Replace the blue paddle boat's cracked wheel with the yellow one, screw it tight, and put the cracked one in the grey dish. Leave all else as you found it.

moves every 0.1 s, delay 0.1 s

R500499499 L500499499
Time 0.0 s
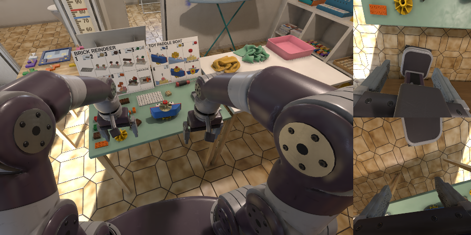C550 R520625329500600499402500482094e539533272 L447632336499600499598501518094e447538277

R500498499 L500498499
R500493499e500494500 L500493499e500494500
R500487499e500487501 L500487499e500487500
R500481499e500481501 L500481500e500481501
R500477499e500479500 L500477500e500479500
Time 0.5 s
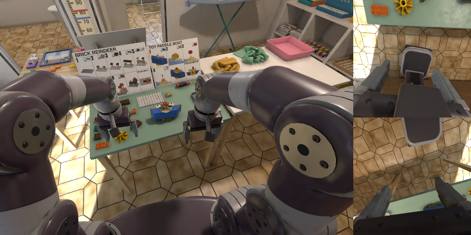C550 R520624329500600499402500482094e539534271 L447631336499600499598501518094e447539277

R500472500e501477498 L500472499e500477497
R500473499e500476499 L500473499e500477498
R500476499e500477500 L500476499e500477500
R500479499e500479500 L500479499e500478501
R500478500e500479500 L500478499e500479500
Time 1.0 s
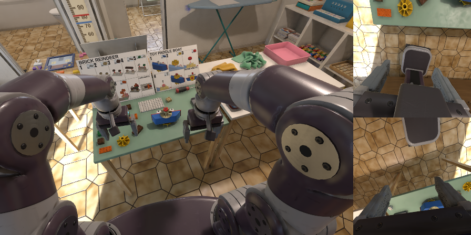C550 R520623329500600499402500482094e539533271 L447630336499600499598501518094e447538277

R500478500e500478500 L500477499e500478500
R500478499e500478500 L500478499e500478500
R500478499e500479500 L500479499e500479501
R500479499e500479500 L500478500e500479500
R500478499e500478500 L500477500e500479500
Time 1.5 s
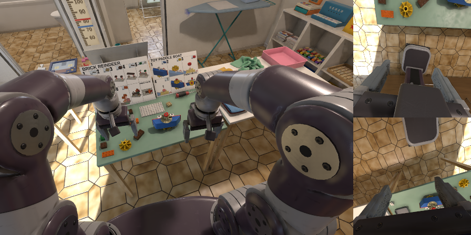C550 R520623329500600499402500482094e539534271 L447630336499600499598501518094e447539277

R500477499e500478500 L500478499e500478500
R500477499e500478500 L500478499e500478500
R500478499e500479500 L500478499e500478500
R500480499e500480501 L500479499e500479501
R500484500e499481502 L500484499e500480502
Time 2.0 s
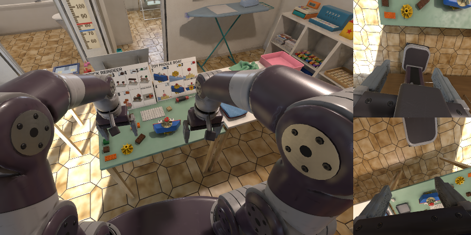C550 R520623329500600499402500482094e539533271 L447630336499600499598501518094e447538277

R500489500e499485503 L500489499e500485503
hold
R500498499
hold
hold
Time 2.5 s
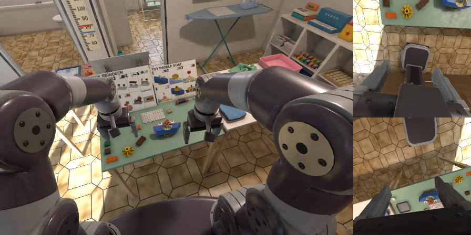C550 R520625329500600499402500482094e539533272 L447632336499600499598501518094e447538277

hold
B501500500
B506497503
L500499500 B516491507
B528485512
B538480516
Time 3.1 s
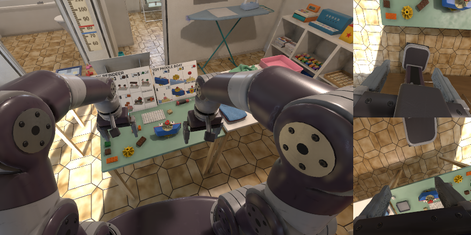C550 R520624330500600500402500482094e540533276 L447631337500600500598500518094e448538281

B546476519
B552473522
B557471524
B559470525
B558470525
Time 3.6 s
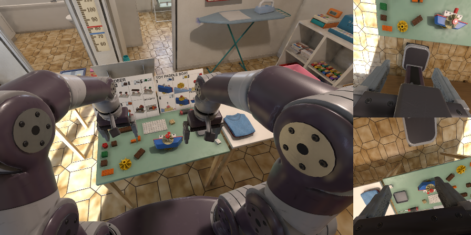C550 R520625329500600499402500482094e539533272 L447631336499600499598501518094e447538277

B556471524
B550474521
B543478518
B533483514
B523488510
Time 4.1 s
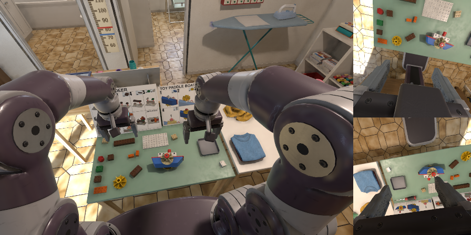C550 R520625328500600499402499482094e539533271 L447632335499600499598501518094e447538277

B512493505
hold
hold
hold
hold
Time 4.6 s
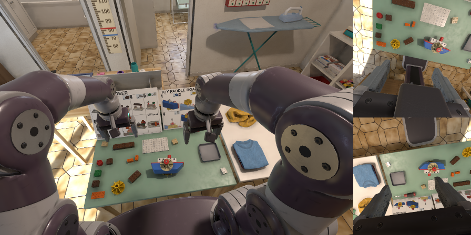C550 R520624329500600499402500482094e539533272 L447631336499600499598501518094e447538277

hold
hold
hold
hold
R501517515501510500460 L509504496504500490466
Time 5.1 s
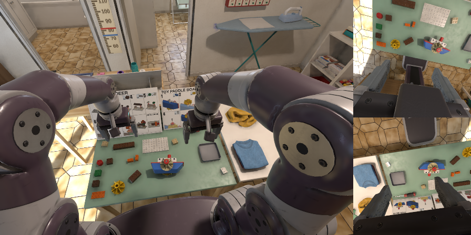C550 R520625329500600499402500482094e539533271 L447631336499600499598501518094e447538277

R503535533502520501460 L517508495509499479500
R503544541503524501460 L519510496511499475500
R503544541504524500479 L519509496511499474500
R504543540504524500500 L520508495511499474500
R504543540504524501500 L520507494511499475500
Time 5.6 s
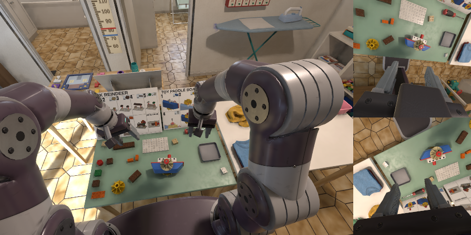C550 R521641344500600502401499513053e534538292 L455636334532594512593467517060e444538273

R505543540504524501500 L519506494511499475500
R504543540504524501500 L517506495511499476500
R504543540504524500500 L511503497508499484500
R504543540504524500500
R505543540505524501500
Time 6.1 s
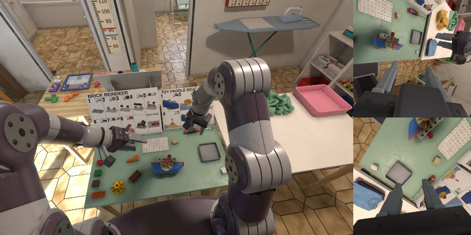C550 R524664366501600506416497554044e531553318 L464639332565570528571430509060e439543276

R505543539505524501500
R505543539504524500500
R505543540504524500500
R505543540505524501500
R504542540505524501500
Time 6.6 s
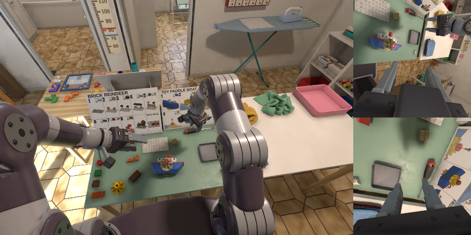C550 R526688387504599510447494584044e530577336 L464639332566570528571430509060e439543276

R505542540505525500500
R505540537504523500500
R503525522503514500500
R501509508
hold
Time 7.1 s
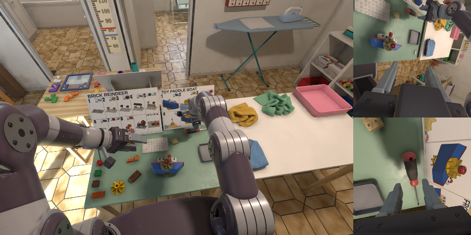C550 R528708404508599511483490598044e530604345 L464639332566570528571430509060e439543275

hold
R500499499501500500500
hold
R505509501
R513527503
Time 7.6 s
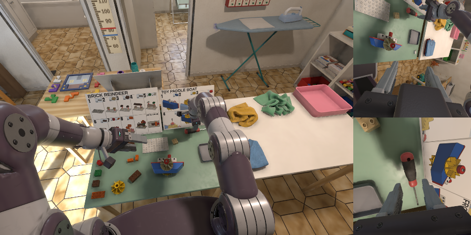C550 R528708405508599513483488598044e530605346 L464639332566570528571430509060e439543276

R516538504500499501500
R512536504
R506525503
R502513501
R501505500
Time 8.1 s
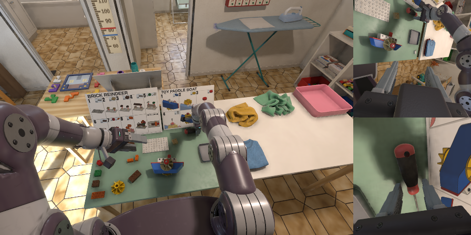C550 R533724407507599513482489598044e533622346 L464639332566570528571430509060e438543276

hold
hold
R500499499501500500460
R500499499501500500460
R500499499500500500472
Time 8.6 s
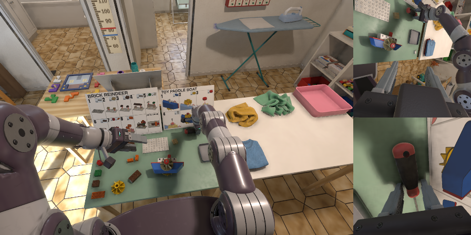C550 R534726407507599514482488598028e534623346 L464639332566570528571430509060e439543276

hold
hold
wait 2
R500498499
hold
hold
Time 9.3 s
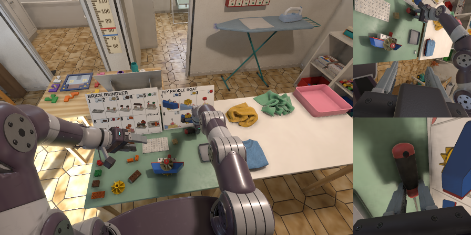C550 R534725407507599514482488598028e534623346 L464639332566570528571430509060e439543276

R500498498
hold
hold
R498473496 L508507503
R495449491 L514514507
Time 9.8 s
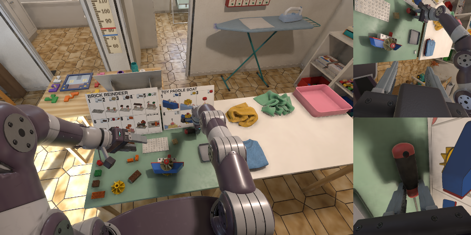C550 R534725407507599513482488598028e534623346 L465639332566570528571430509060e439543276

R489442482499499503500e496431498 L510511504e501506510
R482449473498498506500e498461498 Le501503504
R474458464497497510500
R467465454496497513500 L500500499
R465467451496496515500
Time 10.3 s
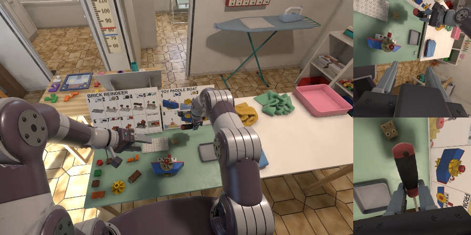C550 R523697392494599513481487597028e531587338 L468643334566570528571430509060e439545280

R464469452495496516500
R464468452495496516500 L500499499
R464468451496495516500
R464468451496495516500
R465467451496495516500
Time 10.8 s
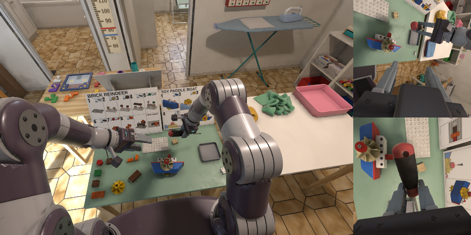C550 R506682370470595506477486596028e530572327 L468643334566570528570430509060e439545280

R465467452496496517500
R465467452496496517500
R465467451496495516500
R468469454496495515500
R479479470497497510500
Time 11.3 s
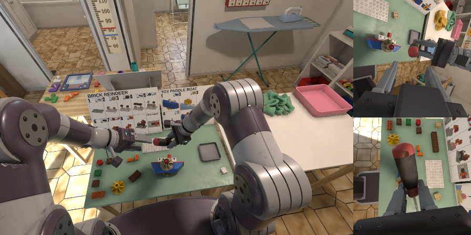C550 R487664344443582498474485595028e530559308 L468643334566570528570430509060e439545280

hold
hold
hold
hold
hold
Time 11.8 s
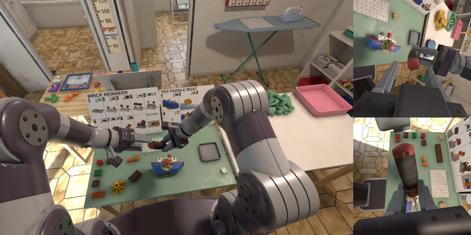C550 R485662341440580496474486595028e530558306 L468643334566570528571430509060e439545280

L501498498
L501498498
R500499499
hold
hold
L514511504
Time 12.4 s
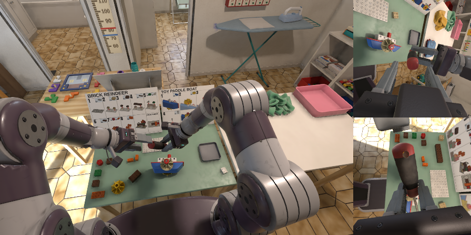C550 R484662341440580496474486595028e530558306 L468642334566570528571430509060e439545280

L526523509
L529527510
L525524509500499500500
L519518506
L513512503
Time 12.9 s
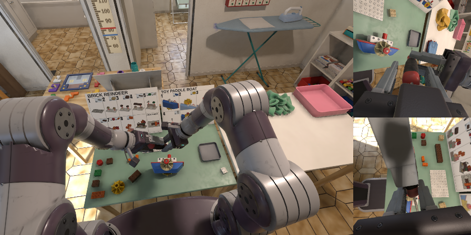C550 R484662341440580496474486595028e529558306 L480654339566570528571430509060e443551289

L506506502
hold
hold
L500500500500500500460
L500500499500500500460
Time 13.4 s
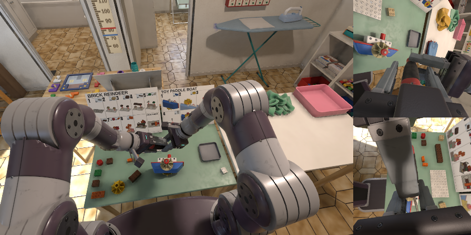C550 R485662341440580496474485595028e530558306 L482656339566569528570429509060e445554292

L501500499500500501460
L501499499500500501490
L501499499500500500490
L501500499501500500490
hold
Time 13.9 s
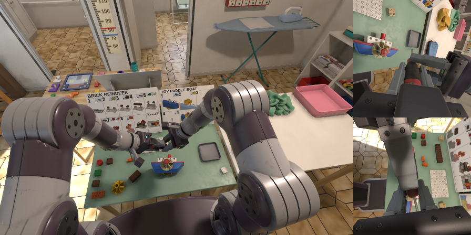C550 R485662341440580496474485595028e530558306 L482656340566570528570429509031e445554292

hold
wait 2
R499499499500500500532
hold
R500500499 L500499499500500500500
hold
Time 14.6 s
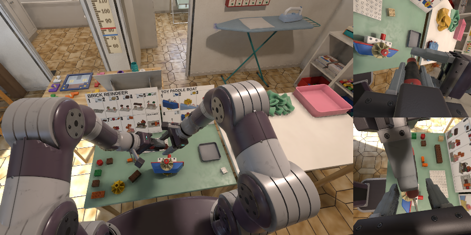C550 R484662341440580496474485595060e530558306 L483656340566570529571430509031e445554292

R508490499
R520474500
R530482501498503501534 L501498499502505503500
R533513501494508502500 L501497498506514508500
R533540501491512504500 L501498498509520512500
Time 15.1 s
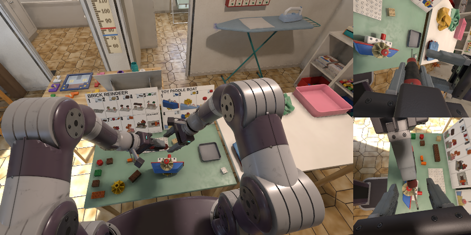C550 R492656342439579497476485596077e534554303 L483656340566570527572431506031e446554292

R532549502491513504500 L500498499509522513500
R526551501492512504500 L499498499509523513500
R515552500495509502500 L499497498510522512500
R501553499497506501500 L499497497510522512500
R488555499 L499497497510522513500
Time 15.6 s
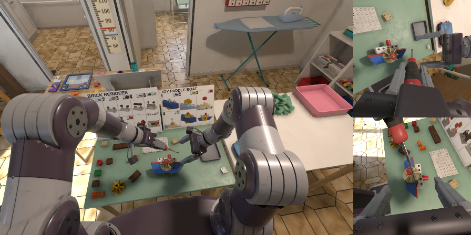C550 R505680343433574498496499600094e542572318 L482656339557581516580451465031e448551291

R485544498 L499497498509523513500
R492522498 L500497500509523513500
L501498499509523512500
L502498499509523512500
L502498499507524511500
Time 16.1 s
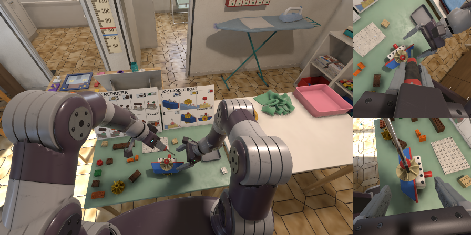C550 R501697342433574498498500600094e540587324 L482655338542590510565477428031e452549289

L502498499504524510500
L502498499503525509500
L503498499503525509500
L503498500503525510500
L503499500503526510500
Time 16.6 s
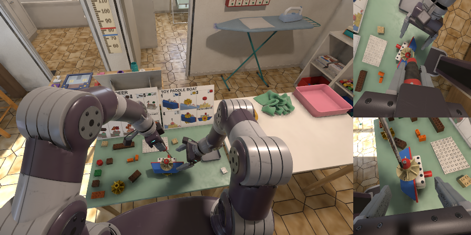C550 R501697342433575499498500600094e540587324 L483654339527596502528494404031e456549290

L504499500503526509500
L504499500503526509500
L504498501504525509500
L504498501503525509500
L503501501503522508500
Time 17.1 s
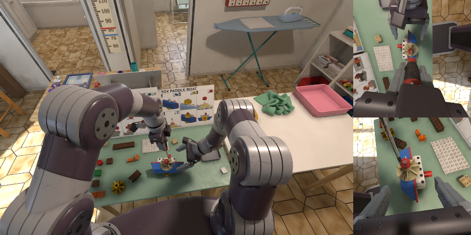C550 R501697342433575499498500600094e540587324 L485654340510600498481500402031e462550292

L502507500502515506500
L501508499501508503500
L500505499
hold
hold
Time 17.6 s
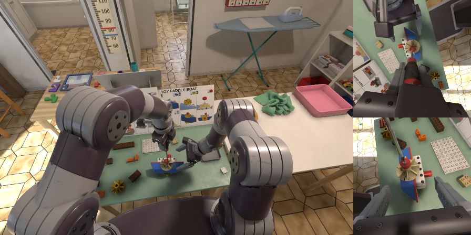C550 R501697342433574499498500600094e540587324 L486657340500600500458500409031e465552293

hold
hold
hold
L499499499
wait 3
R492518498500501500500 L499499499
R485535497
R485534497500501500500 L499499499500501500500
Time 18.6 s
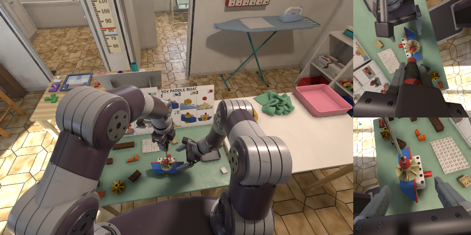C550 R500700343433574499499500600094e539590325 L486657340500600500458500409031e465552294

R489522498
R494510498
hold
hold
R500500500501500500460
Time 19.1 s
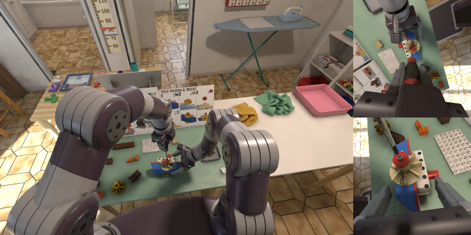C550 R495711341433574499499500600094e535599327 L486657340500600500457500410031e465552293

R499500500501500500460
R499499499500500500460
R500499499500500500490
R500499499500500500490
R500499499500500500490
hold
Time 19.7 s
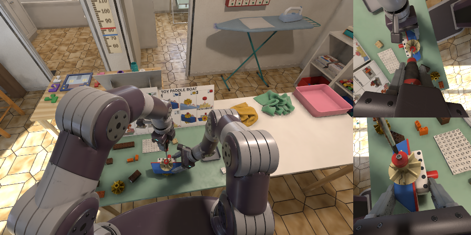C550 R495711342433574500499500600070e535600327 L486657340500600500457500410031e465552293

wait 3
L498500498500523501500
L497501497500546502500
L498501497501556501500
L499502498501556500500
L499502499501556500500
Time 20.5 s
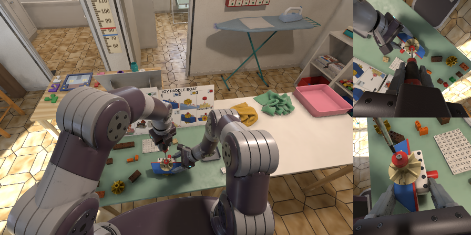C550 R495711342433574500499500600070e535600327 L485657340499600500412499453031e466552293

L500501499500552500500
L500500499500533500500
hold
hold
hold
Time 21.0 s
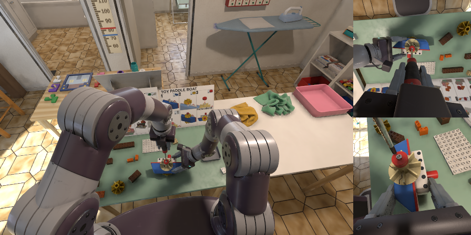C550 R495711342433574500499500600070e535600327 L485658340499600500401499511031e466552294

L499500500501501500500
L499501500
L499503499
L499504499
L500505499
L500505499500496500500
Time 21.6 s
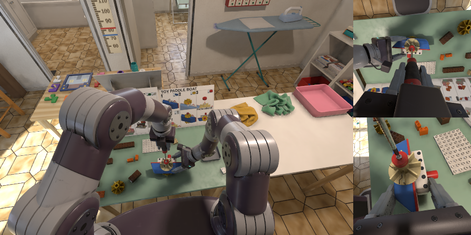C550 R495711342433574500499500600070e535600327 L485660340499600501401499512031e466553294

L499503498500477500500
L498503498500456500500
L498503498500445500500
L498503498499444500500
L498503498499443500500
